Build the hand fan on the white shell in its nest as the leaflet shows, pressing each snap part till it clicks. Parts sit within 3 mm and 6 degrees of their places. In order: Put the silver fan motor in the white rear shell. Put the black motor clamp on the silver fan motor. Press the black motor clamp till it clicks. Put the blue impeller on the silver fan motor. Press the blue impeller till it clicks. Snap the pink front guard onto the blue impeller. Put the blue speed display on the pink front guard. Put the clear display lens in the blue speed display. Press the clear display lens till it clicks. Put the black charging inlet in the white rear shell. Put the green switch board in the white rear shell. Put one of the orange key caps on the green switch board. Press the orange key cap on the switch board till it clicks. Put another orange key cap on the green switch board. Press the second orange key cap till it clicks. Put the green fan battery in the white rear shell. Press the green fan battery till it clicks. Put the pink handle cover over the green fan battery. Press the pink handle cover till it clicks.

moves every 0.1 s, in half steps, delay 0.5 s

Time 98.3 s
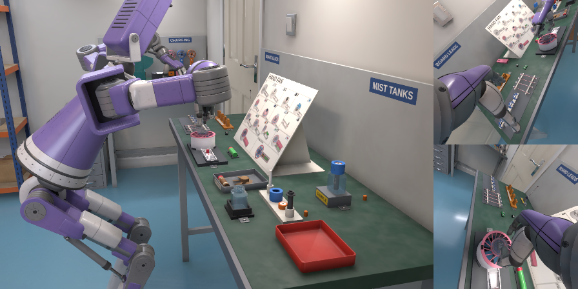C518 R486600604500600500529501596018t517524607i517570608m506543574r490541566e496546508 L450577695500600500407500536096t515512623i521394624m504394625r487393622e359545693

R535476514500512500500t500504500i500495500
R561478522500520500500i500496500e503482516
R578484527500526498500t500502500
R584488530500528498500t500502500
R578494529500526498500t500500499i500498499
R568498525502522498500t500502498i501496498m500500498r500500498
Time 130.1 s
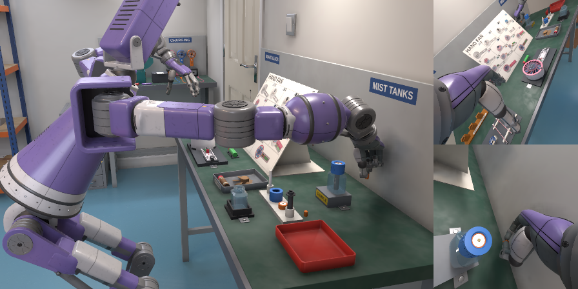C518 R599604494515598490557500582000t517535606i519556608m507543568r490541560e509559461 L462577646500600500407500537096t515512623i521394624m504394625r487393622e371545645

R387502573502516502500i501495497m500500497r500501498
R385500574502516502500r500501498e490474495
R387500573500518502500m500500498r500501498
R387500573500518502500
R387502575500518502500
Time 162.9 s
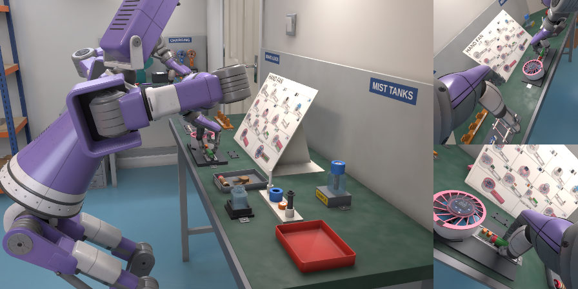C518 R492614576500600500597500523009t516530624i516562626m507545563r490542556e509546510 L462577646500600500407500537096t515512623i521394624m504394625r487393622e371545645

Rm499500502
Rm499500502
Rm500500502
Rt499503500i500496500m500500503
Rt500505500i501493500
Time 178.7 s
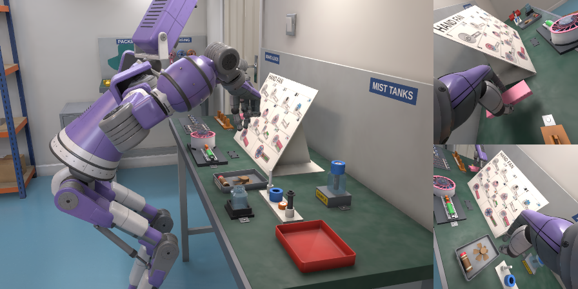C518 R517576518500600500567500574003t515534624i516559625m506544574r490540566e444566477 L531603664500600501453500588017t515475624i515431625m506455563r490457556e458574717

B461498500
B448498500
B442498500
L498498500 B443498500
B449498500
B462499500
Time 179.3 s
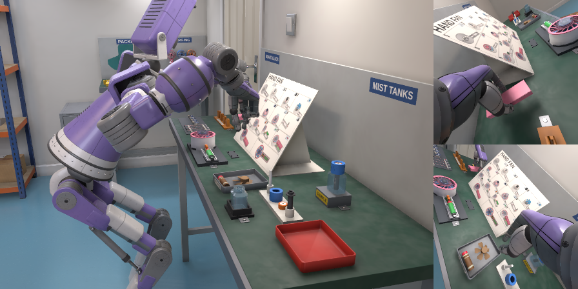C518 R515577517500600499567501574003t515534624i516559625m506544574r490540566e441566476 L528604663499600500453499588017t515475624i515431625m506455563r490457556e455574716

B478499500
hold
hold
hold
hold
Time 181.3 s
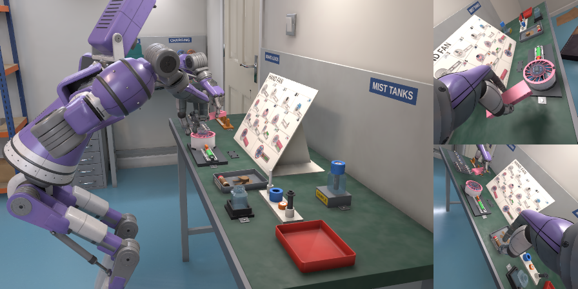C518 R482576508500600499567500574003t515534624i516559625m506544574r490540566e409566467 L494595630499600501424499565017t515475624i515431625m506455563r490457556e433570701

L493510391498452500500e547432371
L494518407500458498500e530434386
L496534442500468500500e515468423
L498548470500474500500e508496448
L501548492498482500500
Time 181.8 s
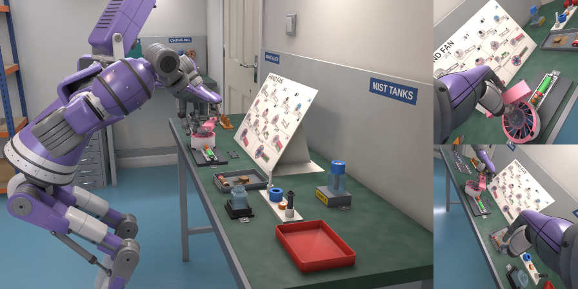C518 R482576508500600499567500574003t515534624i516559625m506544574r490540566e409566467 L492595597500600500401500517017t515475624i515431625m506455563r490457556e457566673

L500538498498490500500
L500524500
L500508498
L500500500500500500500
hold
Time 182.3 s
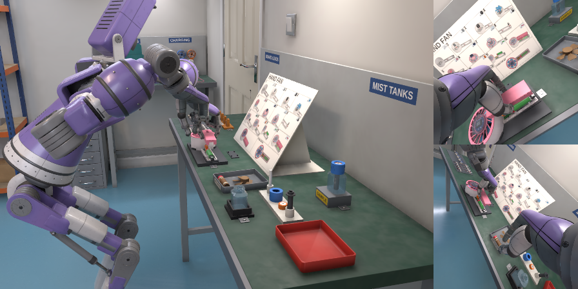C518 R482577508500600499567500574003t515534624i516559625m506544574r490540566e409566467 L492602577500600501402500482017t515475624i515431625m506455563r490457556e465556648

L500500500
L498508498
L498516498500500498500
L498518502
L498514506
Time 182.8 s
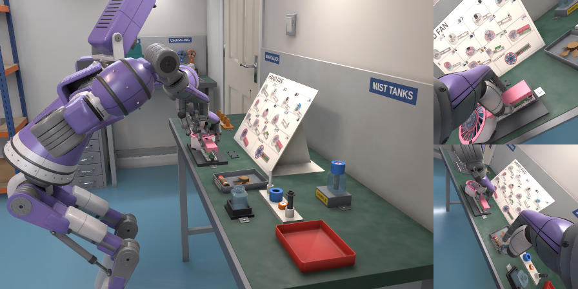C518 R482576508500600499567500574003t515534624i516559625m506544574r490540566e409566467 L492607577500600500403500478017t515475624i515431625m506455563r490457556e465559647

L500514506
L500516504
L500516502
L500514500
L500510500
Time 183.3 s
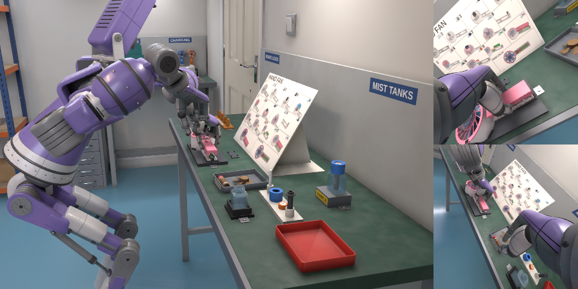C518 R482576508500600499567500574003t515534624i516559625m506544574r490540566e409566467 L491610577501600500403501478017t515475624i515431625m506455563r490457556e465560647

L500508500
hold
hold
Lt501491498i501509498
L500500500t500497500i500503500
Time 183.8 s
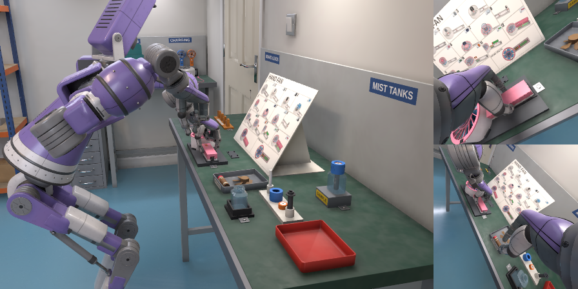C518 R482576508500600499567500574003t515534624i516559625m506544574r490540566e409566467 L491614577501600500403501478017t515475624i515431625m506455563r490457556e465563648

Lt500501500i500499500
L500500500t500501500i500499500
Lt500502500i500498500
L500498500t500502500i500498500
L500488500t500505500i500496500m500500502r500501501
L500480500m500501505r500501505
L500476500500500502500m500500506r500501505
L502480500m500500506r500501506e500482498
L502486500m500500505r500501505
Lm500501504r500501504
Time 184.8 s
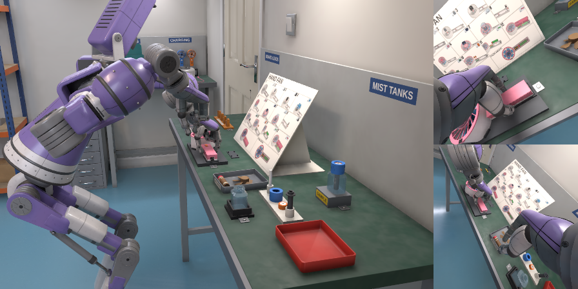C518 R482576508500600499567500574003t515534624i516559625m506544574r490540566e409566467 L491614577501600500403501478021t515478625i515428625m506455563r490457556e465563648

hold
hold
Lt500494500i500506500
Lt500488500i500511500
Lt500488500i500512500
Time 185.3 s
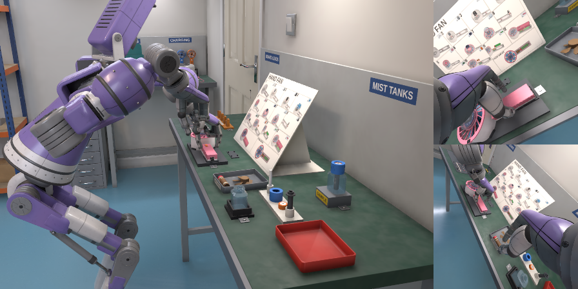C518 R482576508500600499567500574003t515534624i516559625m506544574r490540566e409565467 L491609577500600500403500478026t515482625i515425625m506456572r490460564e465560648

Lt500488500i501512500
Lt500497499i500504499
Lt501493498i501508498m500500498r500500498
Lt500497500i500503500m500500501r500500501
Lt500498500i500502500m500500501r500500501
Lt500495499i501505499m500500499r500500499
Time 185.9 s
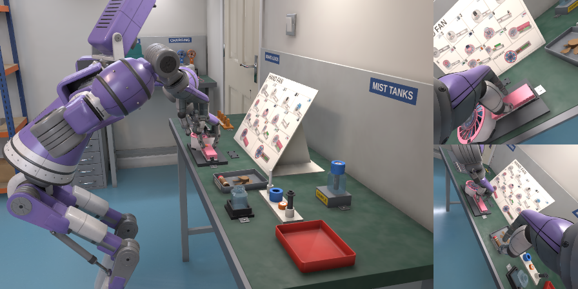C518 R482576508500600499567500574003t515534624i516559625m506544574r490540566e409565467 L491609577500600500403500478009t515471625i515436626m506457574r490460566e465560648

Lt500501500i500499500m500499500r500499500
L500504500t500498499i500502499
L500508500t499502501i499497501r500500501
L500512500t500499500i500501500
L500514500t501495499i501505499m500500498r500500498
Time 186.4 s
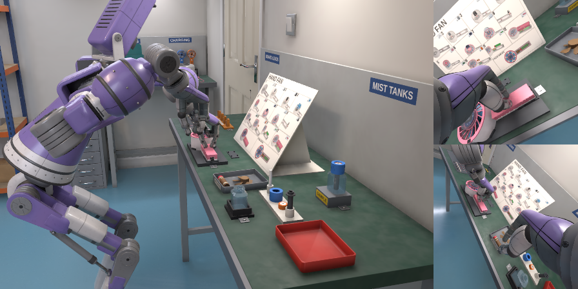C518 R482576508500600499567500574003t515534624i516559625m506544574r490540566e409565467 L491609577500600500403500478000t515464624i516443625m506457574r490460566e465560648

L500516500t501490497i501509497m500500497r500500497
L500522500m500500497r500500497
L502524502i501506498m500500497r500500497
L500526502m500500497r500500497
L502526502m500500497r500500497
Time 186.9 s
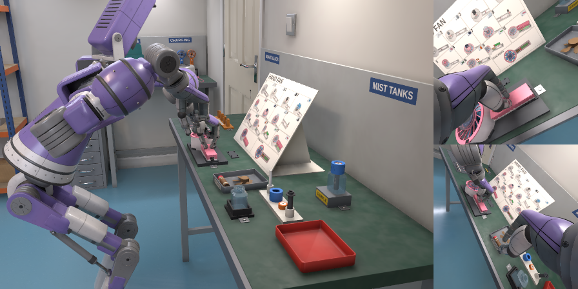C518 R482576508500600499567500574003t515534624i516559625m506544574r490540566e409565467 L491610577500600500403500478000t515463624i516444625m506456574r490460566e465560648

Li501505498m500500497r500500497
Lt501495499i501503499m500500497r500499497
Lt501496499i500502499m500500497
Lt501497499m500500497r500499498
L502524502t501499500i500499500m500500499r500499500
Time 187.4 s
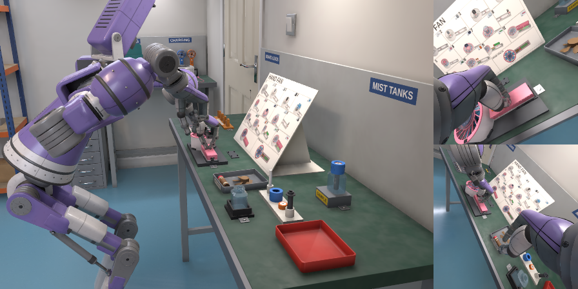C518 R482576508501600499567500574003t515534624i516559625m506544574r490540566e409565467 L491611577501600499403500478000t515460623i517449624m507456569r490459561e465561648

L502518502t500508501i499491501m500501503r500501503
L500510502t500517502i498481502m500501505r500502508
L502504502t500521502i498478502m500500508r500502508
L500490504502502500500t500523502i498478502
L499472510502502500500i499481502m499500505
L496452532502504500500t500503500i500495500
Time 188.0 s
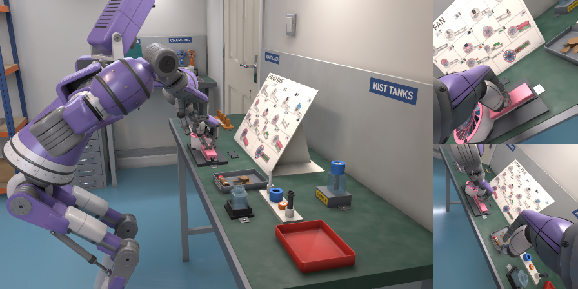C518 R482576508501600499567500574003t515534624i516559625m506544574r490540566e409565467 L491611577500600499402500478000t515460623i517448623m507456564r490458557e465561648

L490440565500508500500i500502500m500500501e485448571
L488438595500512500500i500504500e471432604
L484442613500514500500e456446621
L482446619500516502500t500499500e441470630
L482448623500516502500i500501500e427480631
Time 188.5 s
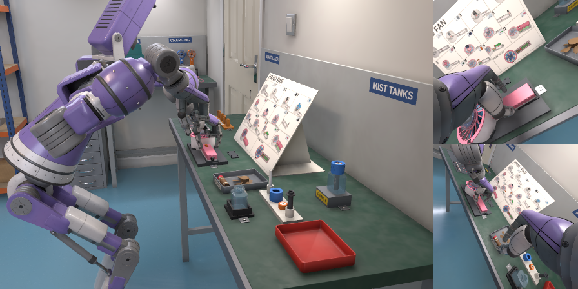C518 R482576508500600499567500574003t515534624i516559625m506544574r490540566e409566467 L491609578500600500402500479028t515483624i515423625m506456573r490460566e465560649

L484452621502516500500
L482452625502516500500
L480452625502516502500
L474458623500516502500
L466464624500518500500
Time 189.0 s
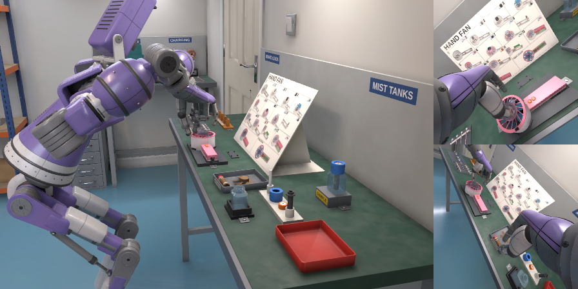C518 R482576508500600500567500574003t515534624i516559625m506544574r490540566e409566467 L488594602500600500401500489026t515481624i515425625m506456574r490460566e456548675

L456470621502518500500
L446478619502518500500
L436486616502518502500
L428494615500518502500
L424498611500516500500
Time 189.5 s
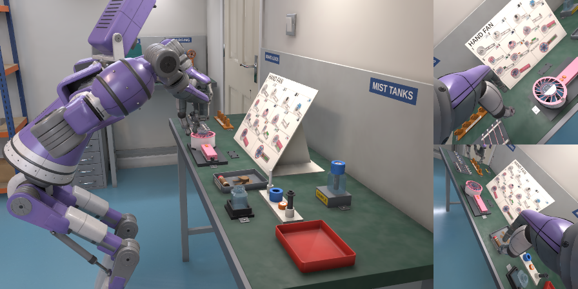C518 R482576508500600500567500574003t515534624i516559625m506544574r490540566e409566467 L482582633500600501400500503025t515481624i515426625m506456574r490460566e431548703

L425498607502516500500
L420500609502516502500
L423500607502516502500e381516476
L425502603500514500500e398522471
L436500590500512500500
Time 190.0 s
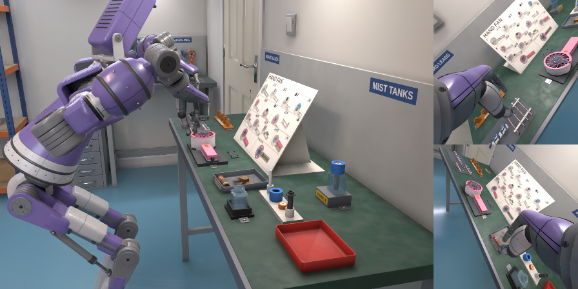C518 R482576508500600500567500574003t515534624i516559625m506544574r490540566e409566467 L467577663500600501402500519025t515481624i515426625m506456574r490460566e393554717

L445500576502510502500
L458500559502508502500
L469500542502506500500
L482502525
L491500511
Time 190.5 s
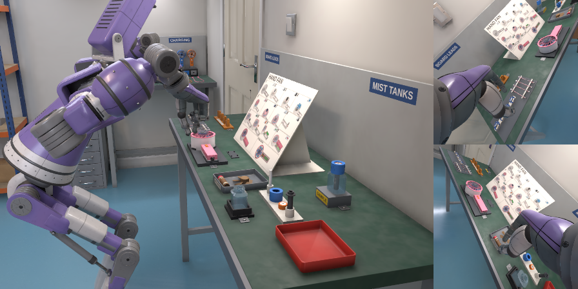C518 R482576508500600500567500574003t515534624i516559625m506544574r490540566e409566467 L450577687500600501405500531025t515481624i515426625m506456574r490460566e360559712

L500500502500500502500
hold
hold
hold
hold
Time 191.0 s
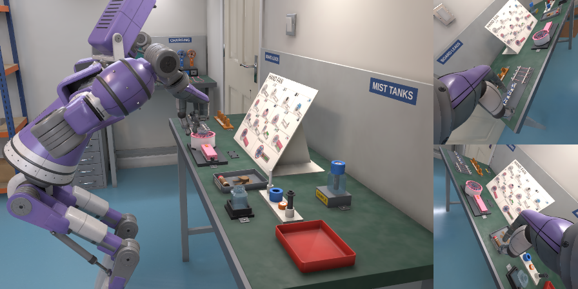C518 R482576508500600500567500574003t515534624i516559625m506544574r490540566e409566467 L437577704501600501408500538025t515481624i515426625m506456574r490460566e350561708

hold
hold
hold
hold
hold
